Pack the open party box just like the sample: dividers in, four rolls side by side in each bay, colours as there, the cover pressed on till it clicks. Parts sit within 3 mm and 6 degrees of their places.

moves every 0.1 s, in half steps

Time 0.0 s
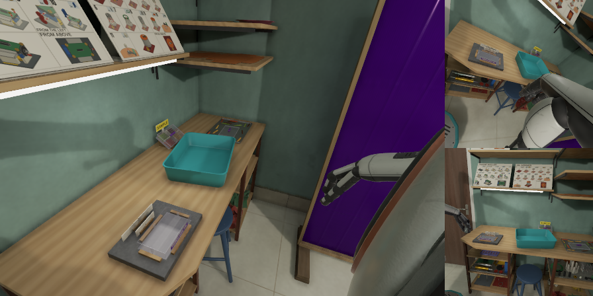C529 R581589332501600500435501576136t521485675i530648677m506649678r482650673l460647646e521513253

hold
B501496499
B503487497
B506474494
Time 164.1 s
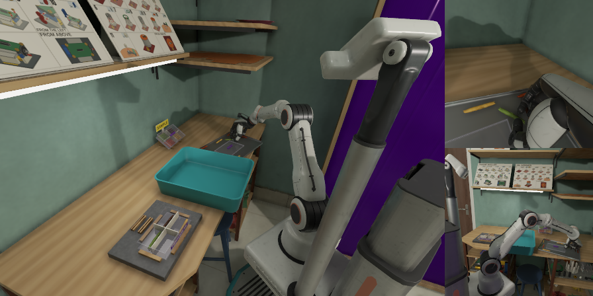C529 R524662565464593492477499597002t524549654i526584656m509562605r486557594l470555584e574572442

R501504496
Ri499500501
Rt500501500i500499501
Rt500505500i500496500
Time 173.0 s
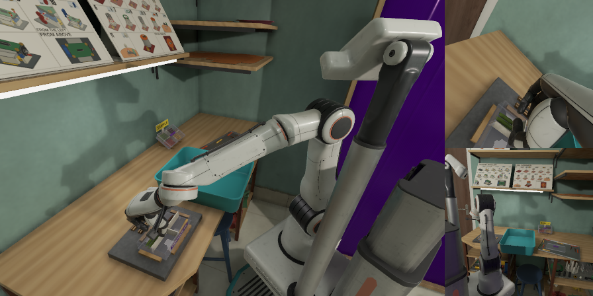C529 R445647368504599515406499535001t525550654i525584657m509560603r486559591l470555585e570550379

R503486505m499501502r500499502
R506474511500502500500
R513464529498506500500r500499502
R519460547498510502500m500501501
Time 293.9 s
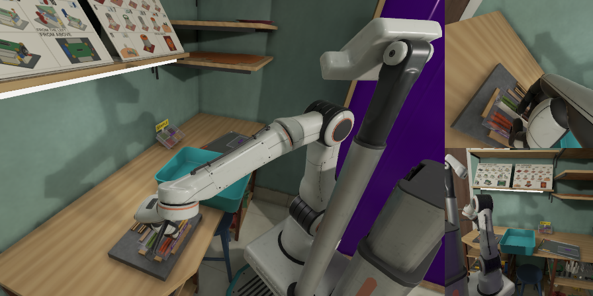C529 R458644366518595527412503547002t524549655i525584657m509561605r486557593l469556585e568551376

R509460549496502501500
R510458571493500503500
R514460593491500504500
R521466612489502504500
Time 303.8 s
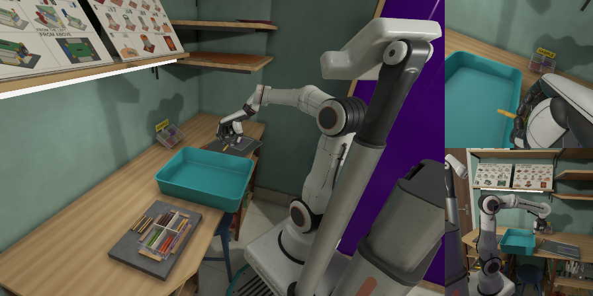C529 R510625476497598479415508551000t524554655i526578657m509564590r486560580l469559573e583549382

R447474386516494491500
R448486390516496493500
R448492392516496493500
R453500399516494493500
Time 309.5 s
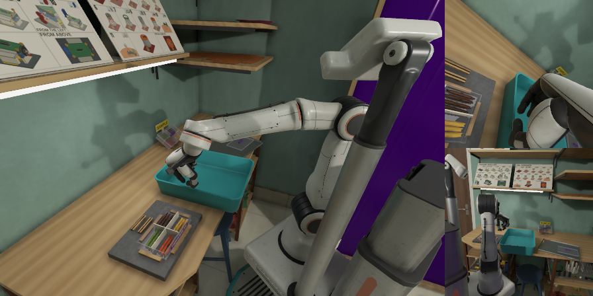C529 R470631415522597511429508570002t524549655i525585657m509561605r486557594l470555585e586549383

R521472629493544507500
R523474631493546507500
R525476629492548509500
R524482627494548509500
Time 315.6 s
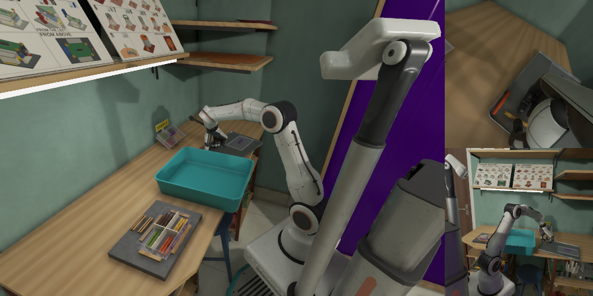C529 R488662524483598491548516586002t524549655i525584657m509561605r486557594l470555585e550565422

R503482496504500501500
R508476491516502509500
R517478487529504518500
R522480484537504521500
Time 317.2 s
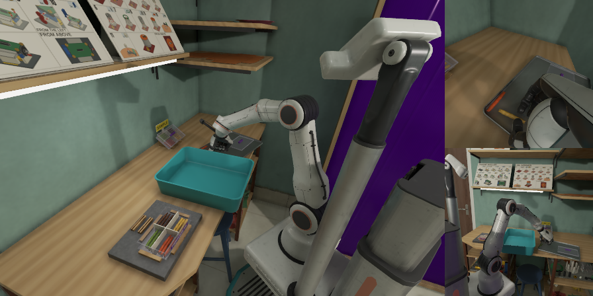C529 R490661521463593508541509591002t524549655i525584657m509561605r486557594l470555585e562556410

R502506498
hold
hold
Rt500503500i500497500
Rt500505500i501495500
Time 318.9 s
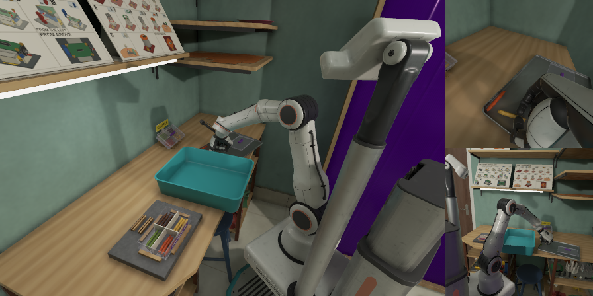C529 R491662521463593508541509591000t524554654i526578656m509562595r486558585l470557577e561556410

R500490498
R500478498
R499460494
R499448485
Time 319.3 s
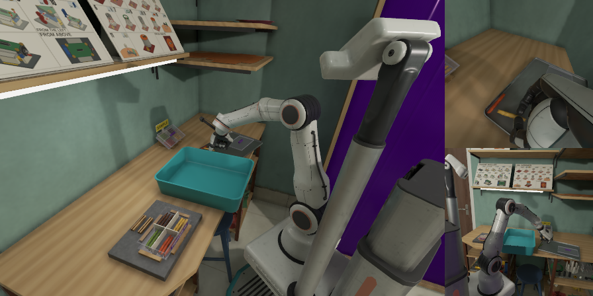C529 R490656521463593508541508591000t524554654i526578656m509562595r486558585l470557577e562555409

R496432471500496498500i500497499r499501499
R492422458499490496500
R486414438497482493500t501504499m500500499r499501499l500500499
R483412419496476491500i501496498m500501497r500502498l500501498
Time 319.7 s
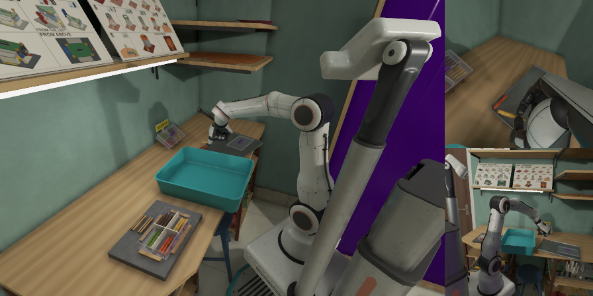C529 R488639509466594505533507594000t524554655i526578657m509562594r486559584l469558576e568552400

R478420404494470487500t501505498m500501496r500501497l500501497
R476430395495464483500t501506497i501495497r500501497
R473444389496460481500i501494497m500501497r500501497l500501498
R472454382496456481500
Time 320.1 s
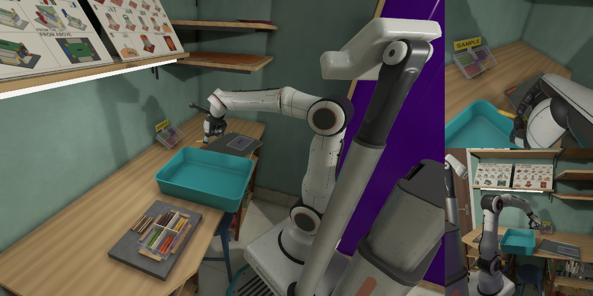C529 R483625486479598496509506599000t524554655i526578657m509564590r486560580l469559573e576550389

R472468382496454481500
R474478385498454479500r499501499
R474488385500456480500
R474498385502456480500
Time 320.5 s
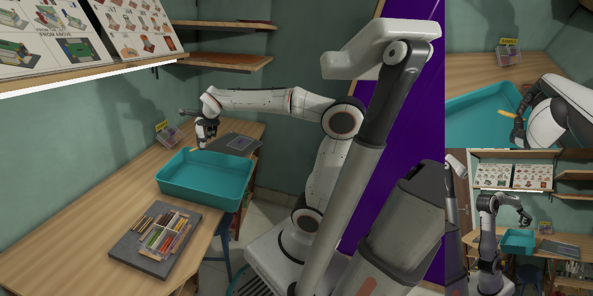C529 R478621461496600494477505597000t524554655i526578657m509564589r485561580l468559573e582549383

R474504383504454480500
R474510383503454482500
R474514383505454483500
R477518381507456483500
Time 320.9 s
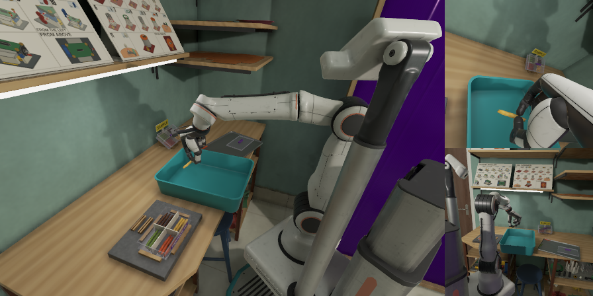C529 R473624436512599502446505584000t524554655i526578657m509564589r485561580l468559573e586549382

R477520377509456484500
R476522375511456486500
R476526373511456488500
R476528373511458488500
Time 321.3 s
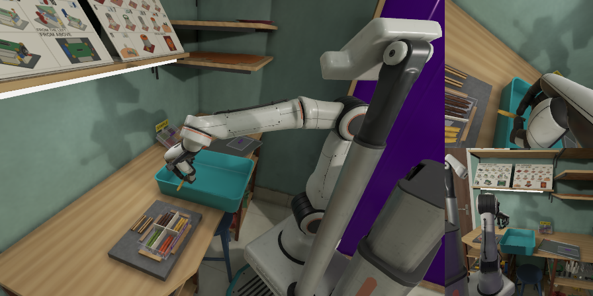C529 R467628409519597518423504564000t524554655i526578657m509564589r485561580l468559573e587549383

R480530384510464490500
R482532396507470493500
R488532418503480496500
R490530439500488498500
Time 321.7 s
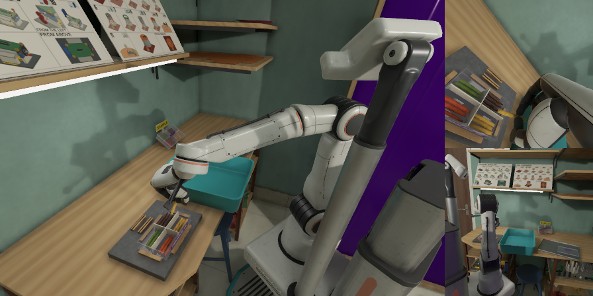C529 R464635389520594528412504548000t524554655i526578657m509564589r485561580l468559573e581549383

R493528462498494500500
R496526477
R500514492
Rt501504498i501496499
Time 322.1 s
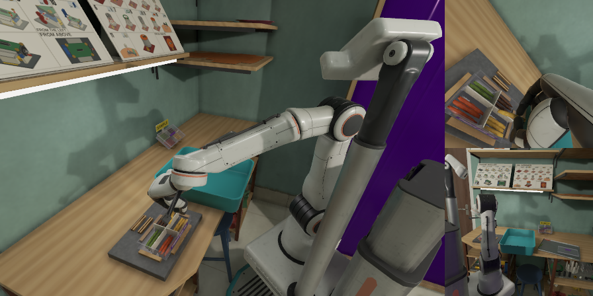C529 R462639385519594528412504546000t524554655i526578657m509564589r485561580l468559573e578549382

Rt500503498i500498499m500499501r500500501l501499501
Rm500499503r500499502l501499502
R502500500m500499504r500499503l501499503
Rt501503499r500499503
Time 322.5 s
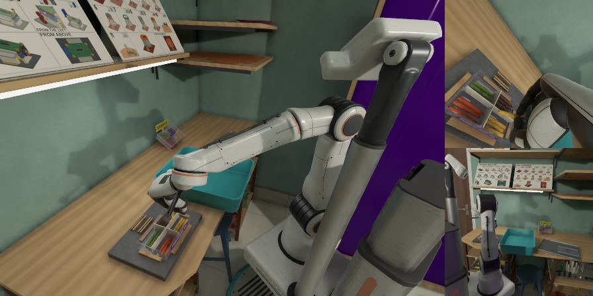C529 R463639385519594528412505546000t524554654i526579657m509563593r485560583l469558575e578549382

hold
R502500502
Rm500500502l501499501
hold
R502498500
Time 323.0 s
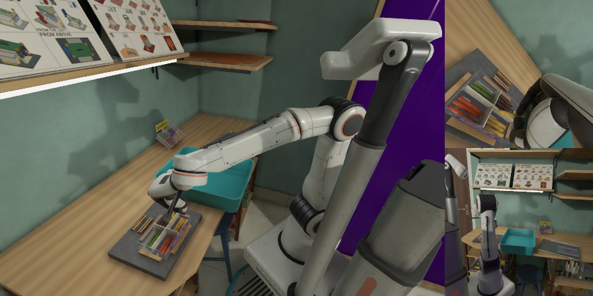C529 R463639385519594528412505546000t524554655i526579657m509563595r486559584l469557576e578549382

hold
R502508498
R501524496
R499534496
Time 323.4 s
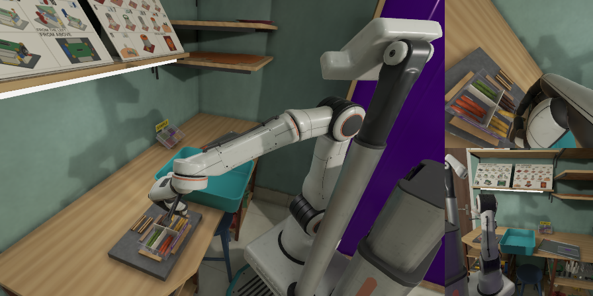C529 R462643384519594528412505546000t525554655i526579657m509563595r486559584l469557576e578549382

R498532498
R500524498
R502514498
R502506500t500501499i500499499
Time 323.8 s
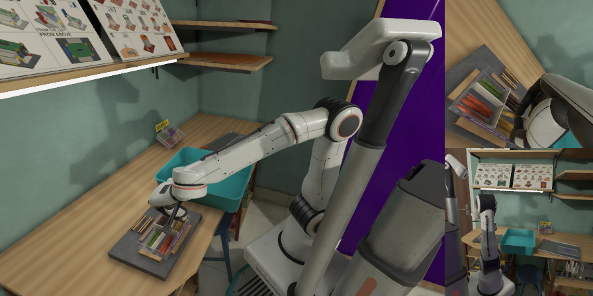C529 R462648384520594528412505546000t525554655i526579657m509563595r486559584l469557576e575549381

Rt499500500i500499500
Rt500499500i500501500
Rt500498500i500502500
Rt501497500i500503500
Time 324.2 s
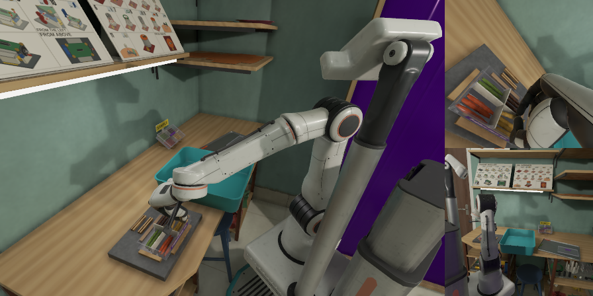C529 R462648384519594528412505546000t524553655i526580657m509563595r486559584l469557576e575549381

Rt500496500i499504500m500500503r500499503l500499502
Rm500501505r500498506
Rm499501505r500499507l500500502
Rm499500503r500499506l501500502
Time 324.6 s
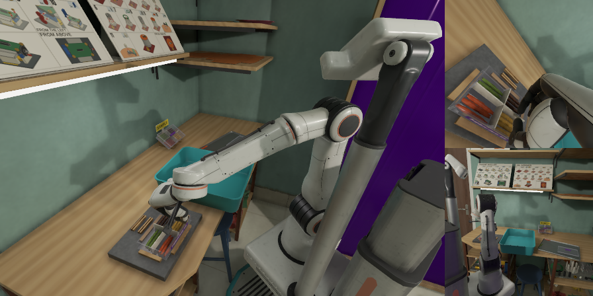C529 R462648384519594528412505546003t524550655i525584657m509563600r486558591l469556579e575549381

Rm500500503r500500503l501500502
Rm500500503r500500502l501500502
Rm500500503l500500502
Rl500500502
Rm500499502l500500503
Rm500499502
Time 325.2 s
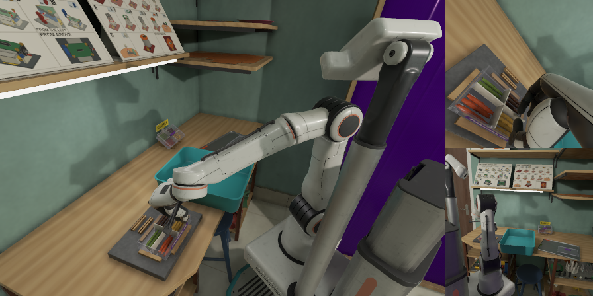C529 R462648384519594528412505546002t524549655i525584657m509562604r486557594l469556583e575549381

R502492502l501499502
R503480507
R508468520498500502500
R513464537497500504500
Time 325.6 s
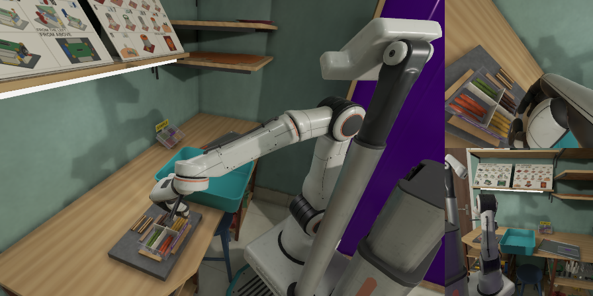C529 R463643387518595527411504546002t524549655i525584657m509561605r486557594l470555585e578549382

R519462559497500505500
R525460578495502505500
R532460596495506507500
R536460609494508509500
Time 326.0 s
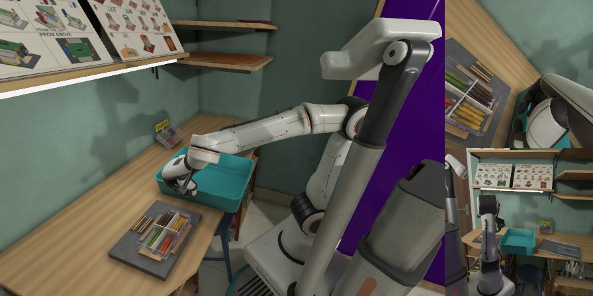C529 R469635405514596522412502548002t524549655i525584657m509561605r486557594l470555585e590549384

R538460616494506511500
R539460620493504513500
R540464616493502513500
R537468609496498511500
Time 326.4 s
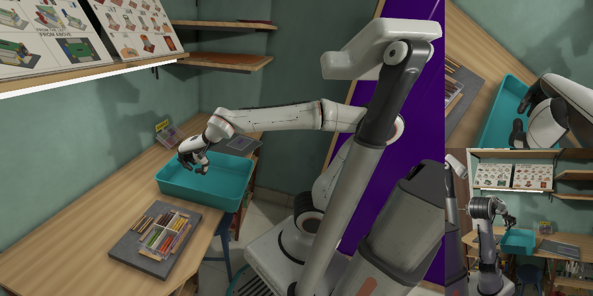C529 R477627430506599516413498550002t524549655i525584657m509561605r486557594l470555585e601551378

R536474607496494511500
R532482598496490511500
R529486591496488509500
R528490583496484507500
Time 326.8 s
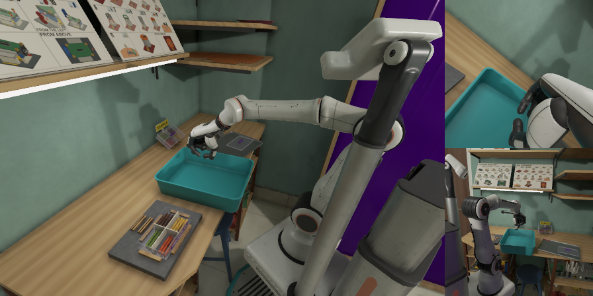C529 R483623450498599511410493542002t524549655i525584657m509561605r486557594l470555585e599551372

R524496574496482507500
R522500565496482507500
R521500561496482507500
R521504567495478507500
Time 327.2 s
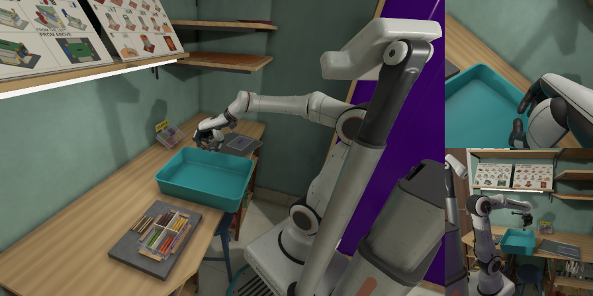C529 R487623464491599507405490529002t524549655i525584657m509561605r486557594l470555585e590550374

R524510576493470505500
R525516580493464505500
R525524580493460507500
R525532580493454505500
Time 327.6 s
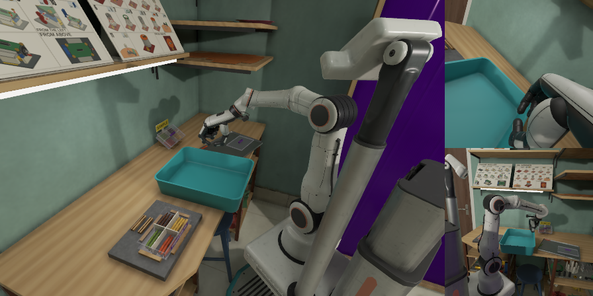C529 R492627481486599499401486501002t524549655i525584657m509561605r486557594l470555585e578550392

R523540578491452502500
R521544571492454500500
R518550565492454500500
R515552556492454500500
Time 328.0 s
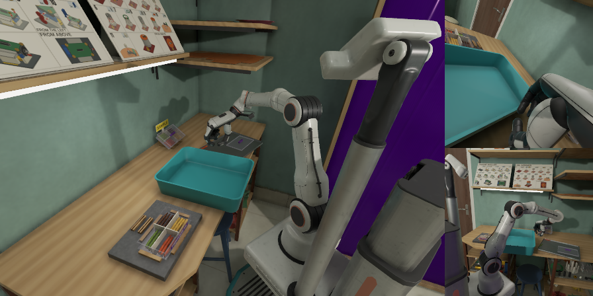C529 R497637496487598488407483467002t524549655i525584657m509561605r486557594l470555585e569559421

R514556552494456499500
R513560549495456497500
R510558541495460497500
R508556532496466497500
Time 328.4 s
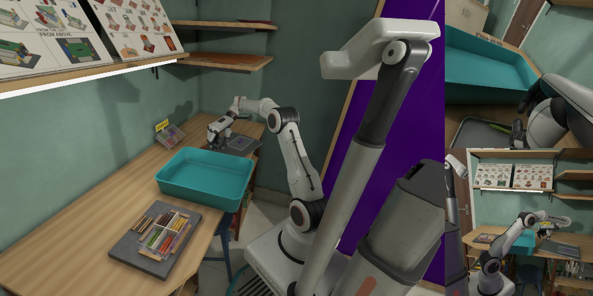C529 R500649506491598481422482440002t524549655i525584657m509561605r486557594l470555585e562576443

R504548519499476496500
R502536509499488496500
R502520502500494498500
hold
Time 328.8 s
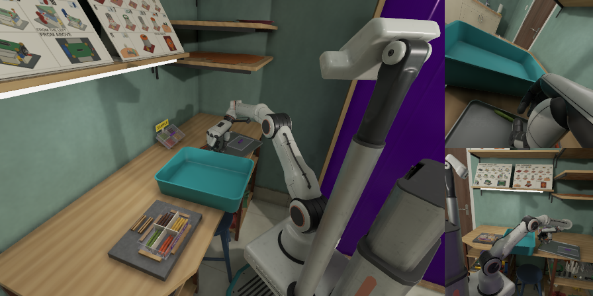C529 R500656509494598480427482434002t524549655i525584657m509561605r486557594l470555585e559585451

hold
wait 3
R500498498
R499498496
hold
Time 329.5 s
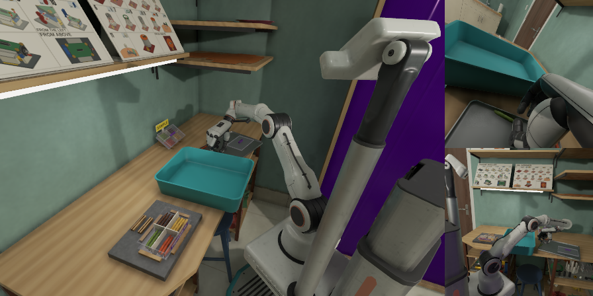C529 R500656508494598480427482434002t524549655i525584657m509561605r486557594l470555585e558585450

hold
hold
R509504494
R516514489
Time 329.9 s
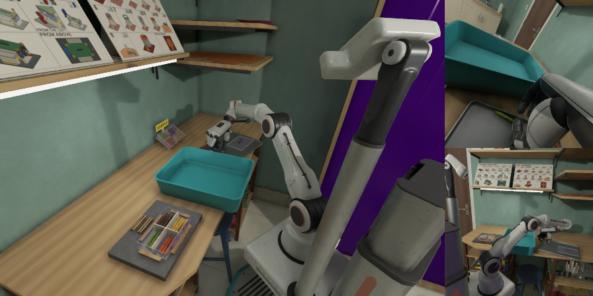C529 R501657508494598480427483434002t524549655i525584657m509561605r486557594l470555585e559584450

R512518492
R505518497
R500520498
R500518498
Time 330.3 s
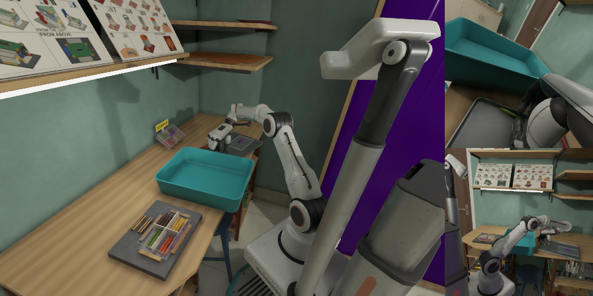C529 R502661507494598480427482434002t524549655i525584657m509561605r486557594l470555585e559584450

R504510501
R509506506
R513506509i500501501
R514504511
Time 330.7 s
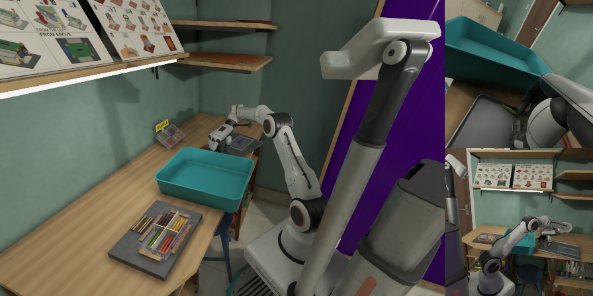C529 R503662508494598480427482434002t524549655i525584656m509561605r486557594l470555585e560585451

R514500511
R513498509
R505490503
R498482498500500498500t500498501
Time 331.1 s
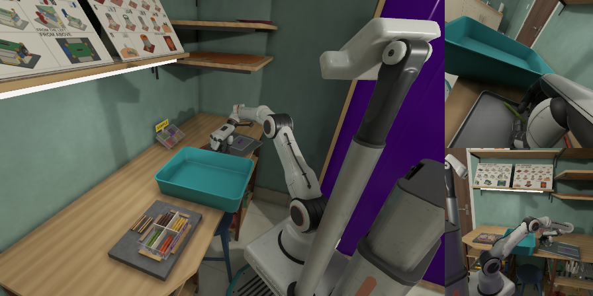C529 R505662510494598480427482434002t524550654i526585657m509562605r486557594l470555585e560586452

R496480499496510489500t500499500
R498484502490524478500
R499488504487528473500
R497486504487528475500
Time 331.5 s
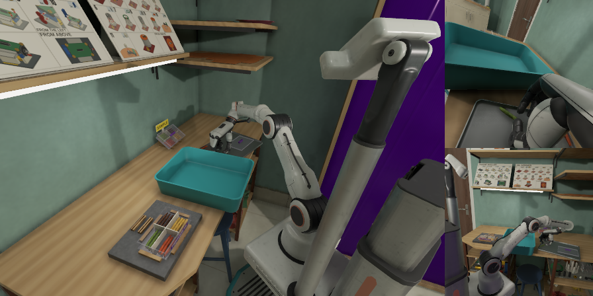C529 R505658510505596474417489446003t524549655i526585657m509562605r486557594l470555585e559587452

R497486504489528475500
R500488502490526478500
R500492500494516487500
R500496500499506496500
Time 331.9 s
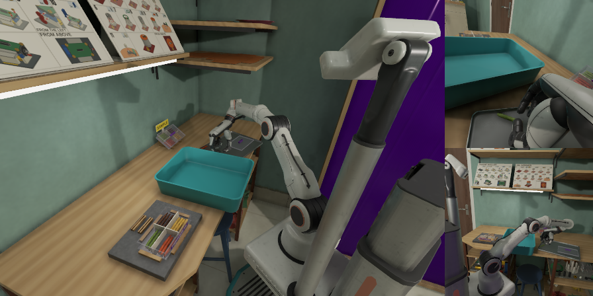C529 R505656511514592465407500462003t524549655i526585657m509562605r486557594l470555585e558589453

hold
hold
R501510496499496504500
R499524494499496506500
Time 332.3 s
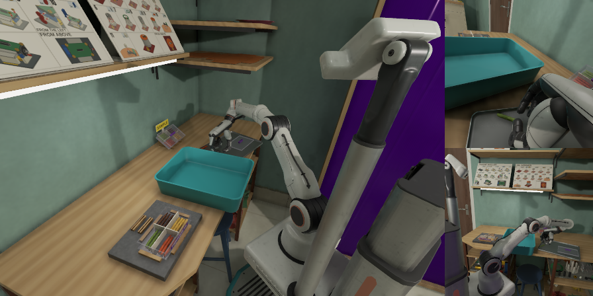C529 R505657510514593465408499462003t524549655i526585657m509562605r486557594l470555585e558589453

R499528496499498506500
R500522498
R502516498
R500510498
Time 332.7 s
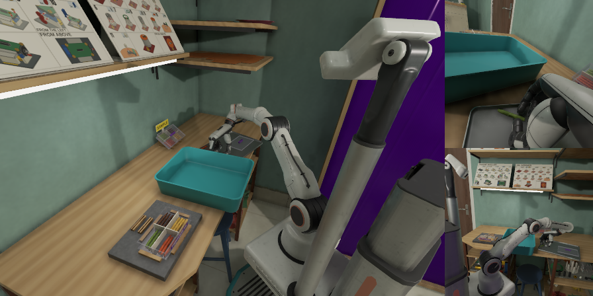C529 R505662510511593464408496461003t524549655i526584657m509562605r486557594l470555585e558590454

R502506498
R502506498
Ri499500500
hold
R502504498
R502500498
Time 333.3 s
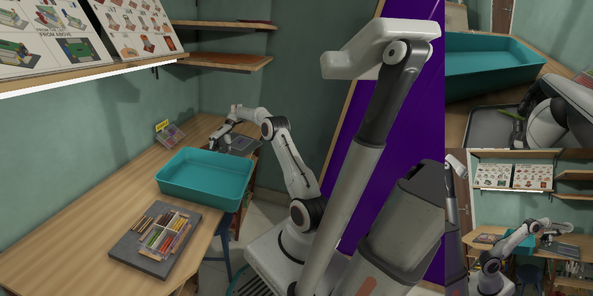C529 R505662510511593464408495461002t524549654i525584656m509562605r486557594l470555585e559590454

R502496498t500503500i500498500
R502496498t500505500i500495500
hold
Rt500504500i501495500
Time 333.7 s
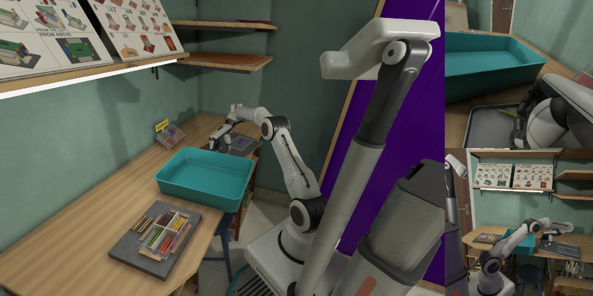C529 R505662510511593464408496461000t524553654i526581657m509561605r486557594l470555585e559590454

Rt500503500i501495500
Rt500503500i501495500
Rt500500499i500498499
Rt500503497i500497497m500500497r500500497l500501497
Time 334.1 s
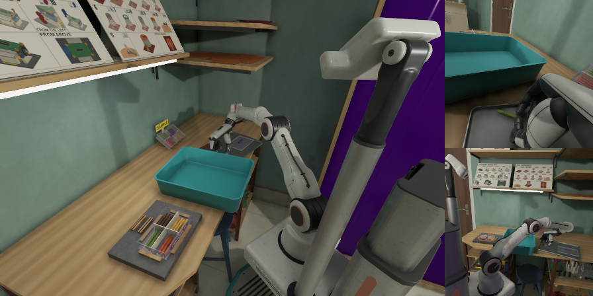C529 R505662510512593464408496461000t524554655i526578658m509561605r486557594l470555585e558590454

Rt501505496i501495496m500499495r500500496l501501496
Rr500500496
Rt501507497m500500495r500500496l501501496
Rm500500495r500500496
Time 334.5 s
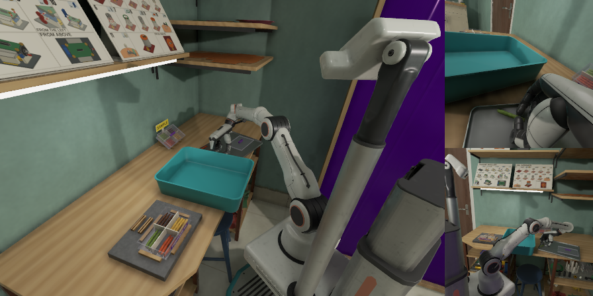C529 R505662510512593464408496461000t524554654i526578657m509561599r486557589l470557580e558590454

Ri501494497m500500496r500501496l501501497
Rm500500496r500501496l500501497
Rm500500496r500501496l500501497
R500496498m500500496r500501496l500501497
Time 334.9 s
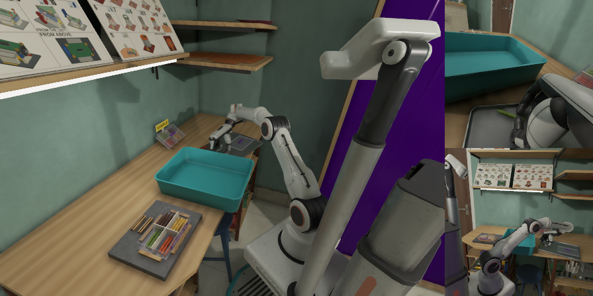C529 R505662510512593464408496461000t524554654i526578657m509561594r486558584l470558576e558590454

R500488498m500501497r499501497l500501497
R498478498
R495464493500498500500m500502498r499502498
R487452485
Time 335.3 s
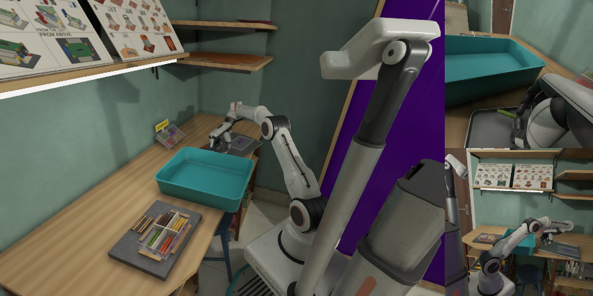C529 R505658510512593464408496460000t524554654i526578657m509562590r486559581l469559573e558589453

R474438475500498500500
R464430464
R453424448500496500500
R442424433
